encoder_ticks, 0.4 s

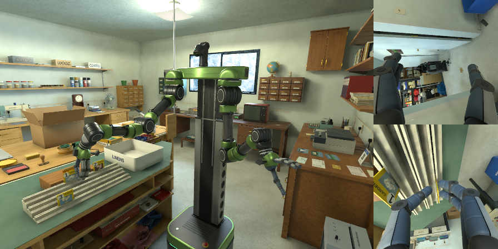R joints -5 54 47 -36 -88 -85, 814 -215 123, 27 10 -96, -4 100 9, 13, tips 0 -16 145, 12 14 147, -12 14 146. L joints 56 0 133 1 -101 -1, 370 638 195, 54 78 -31, -18 -25 -95, 126, tips 0 75 145, 12 -74 147, -12 -74 147. Torso joints 612. Base. Camera 1219 730 587, -79 -58 -22, -59 81 1
1996,2663,2587,1642,1043,1086,13,0,-16,145,12,14,147,-12,14,146,2684,2046,3560,2055,902,2041,126,0,75,145,12,-74,147,-12,-74,147,612,0,0,2048

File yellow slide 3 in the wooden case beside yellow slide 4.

1995,2657,2602,1642,1038,1082,13,0,-15,145,12,15,147,-12,14,146,2688,2045,3563,2058,901,2039,126,0,75,145,12,-74,147,-12,-74,147,612,65,7,2048
